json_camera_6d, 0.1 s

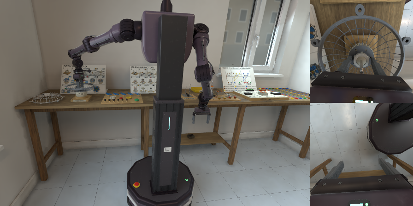R 368 154 1294, -3 95 31, -99 2 -15, 110. L -638 -132 1382, -3 95 31, 4 31 -95, 60. Base. Camera 1184, 3 -95 -31
{"right": {"position": [0.368, 0.154, 1.294], "rotation": [0.151, 0.314, -0.937, -0.988, 0.019, -0.152], "gripper": 0.110}, "left": {"position": [-0.638, -0.132, 1.382], "rotation": [0.999, 0.016, 0.051, 0.044, 0.314, -0.948], "gripper": 0.060}, "base": [0.000, 0.000, 0.000]}

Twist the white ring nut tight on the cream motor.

{"right": {"position": [0.368, 0.154, 1.293], "rotation": [0.151, 0.314, -0.938, -0.988, 0.018, -0.153], "gripper": 0.110}, "left": {"position": [-0.639, -0.132, 1.381], "rotation": [0.999, 0.018, 0.048, 0.040, 0.315, -0.948], "gripper": 0.023}, "base": [0.000, 0.000, 0.000]}
